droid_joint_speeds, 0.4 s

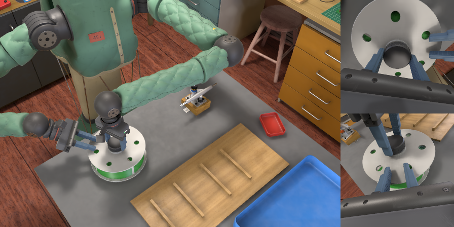R joints 2 72 -2 138 -94 40 -10, 587 -277 86, 53 72 -45, 81 -59 0, 30. L joints 94 9 -87 101 -86 92 29, 637 -209 99, 0 0 -100, -89 -45 0, 58. Torso joints 538. Camera 1379 -436 1168, -54 34 -77, 53 85 0

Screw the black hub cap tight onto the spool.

[0.00, 0.00, 0.00, 0.00, 0.00, 0.00, 0.00, 0.73, -0.02, 0.00, 0.02, 0.00, -0.02, 0.03, -1.21, 0.50, 0.000]
